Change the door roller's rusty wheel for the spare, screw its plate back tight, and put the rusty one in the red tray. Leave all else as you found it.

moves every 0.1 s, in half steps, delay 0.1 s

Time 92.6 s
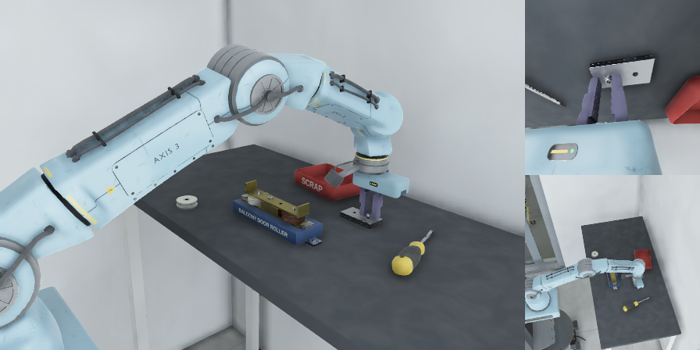C519 R553599469500600500433500574017e493525419

R497484505
R498476500500502500500
R492480501500516500500
R482490503500536500500
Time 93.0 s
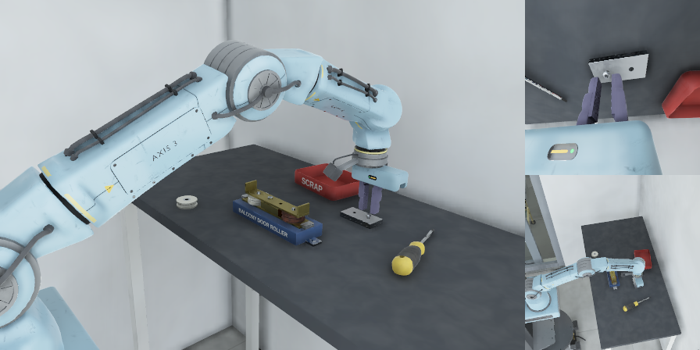C519 R553596470500600500435500576017e492524419

R470490504498560500500
R462486503498578500500
R456486504500590500500
R456486502500596500500
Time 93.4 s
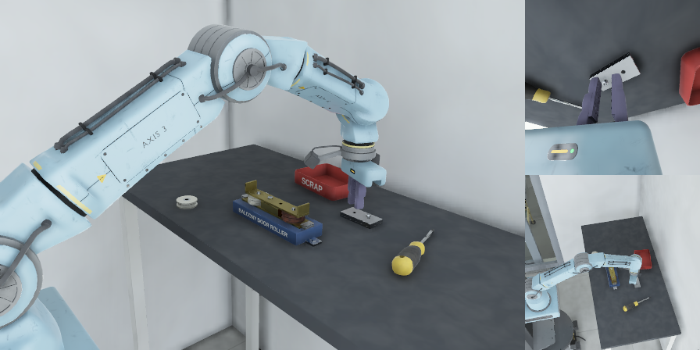C519 R546593471500600500478500598017e487518421

R454486501500598500500
R454488501498598500500
R453488499498600502500
R451490499500602502500
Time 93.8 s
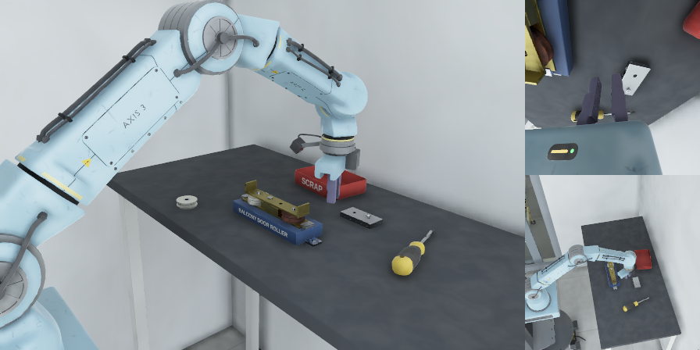C519 R536590471500600499550500587017e477510424

R449490497500602500500
R447490496500604500500
R447490496498604500500
R447490496498602500500
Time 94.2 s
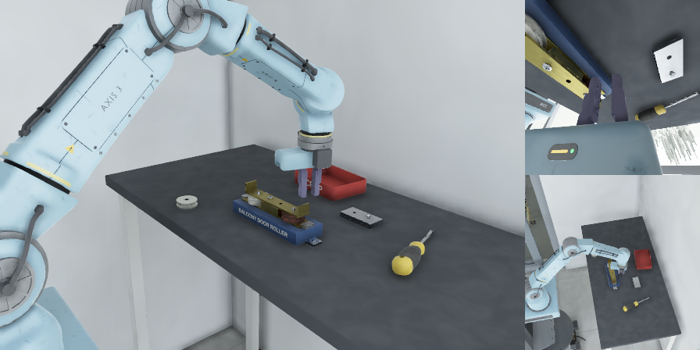C519 R524588471500600500596500526017e465503428

R445492496500602500500e445476510
R445494494500600500500
R447496496500594500500
R449498499500588502500
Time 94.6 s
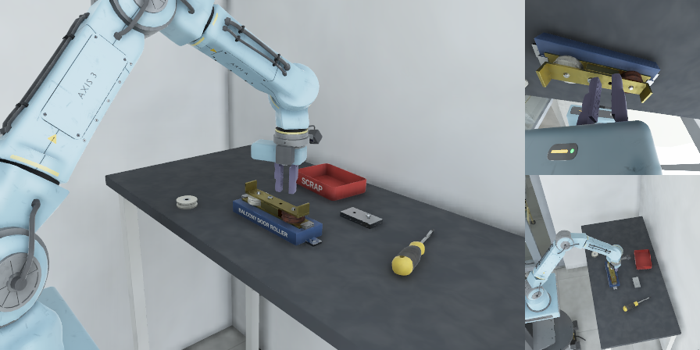C519 R512586470500600500588500452017e452498431

R465506497500562500500
R479518497500534500500
R492522499500514500500
R498518500
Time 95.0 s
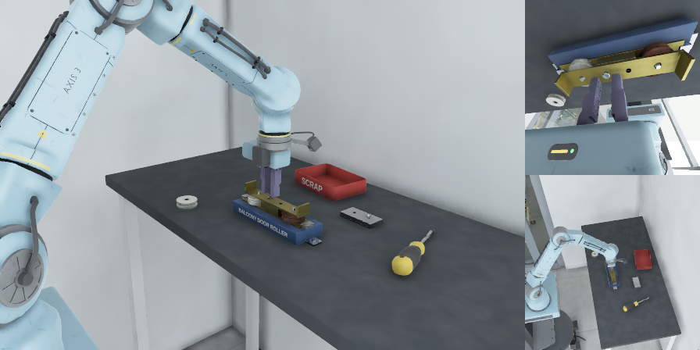C519 R505589469500600500562500422017e444497433

R499510504
R497504505500500500483
R497502505
hold
